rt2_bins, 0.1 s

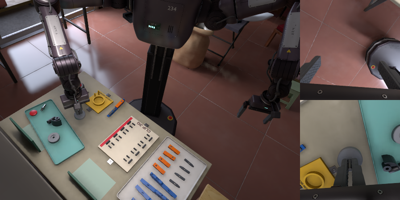R 483 -285 106, 0 0 -100, 67 -74 0, 7. L 345 503 201, 0 0 -100, 0 -100 0, 110. Base. Camera 973 91 908, -64 -7 -77, -23 97 10

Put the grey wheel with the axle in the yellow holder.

0 108 131 128 128 128 104 255 128 128 128 128 128 128 0 128 128 128
